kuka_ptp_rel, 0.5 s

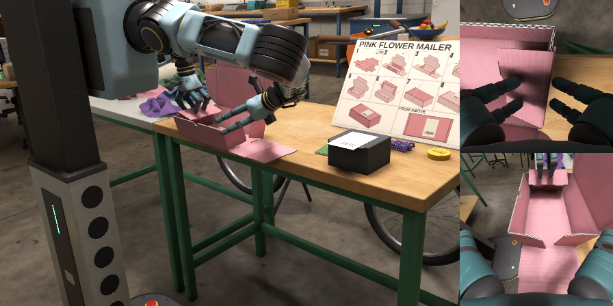R joints 26 81 -57 117 132 -43 2, 362 -167 913, 6 84 -54, 100 -8 -1, 112, tips 18 -94 113, 19 95 113, -19 94 113, -19 -93 114. L joints 34 31 -47 113 49 -103 -38, 416 100 885, 5 -12 -99, 8 99 -11, 40, tips 19 28 112, 19 -28 112, -19 -27 112, -19 27 112. Torso joints 723. Base. Camera -555 -1031 1282, 66 67 -35, 69 -72 -7

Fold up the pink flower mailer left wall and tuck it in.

R: PTP_REL {A1 -5.46, A2 -9.33, A3 -0.51, A4 -11.74, A5 9.31, A6 2.68, A7 -13.75}
L: GRIP(40.6)
L: SET_index({index_x 0.0, index_y 1.1, index_z -0.6})
